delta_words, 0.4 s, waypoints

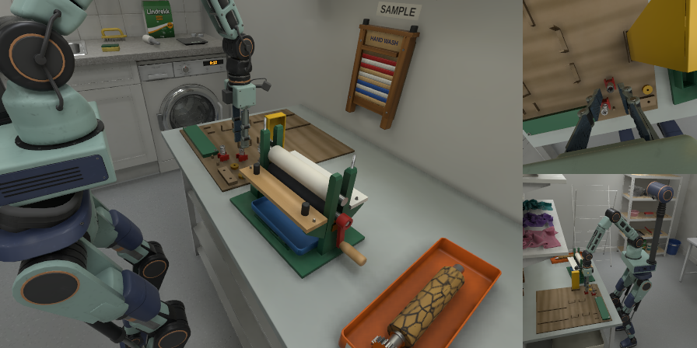R -60 428 838, 0 100 1, 48 0 -88, 38. Base. Camera 519, 1 56 83, 100 -1 0

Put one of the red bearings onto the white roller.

R right 1 down 43 cw 1 B500500500
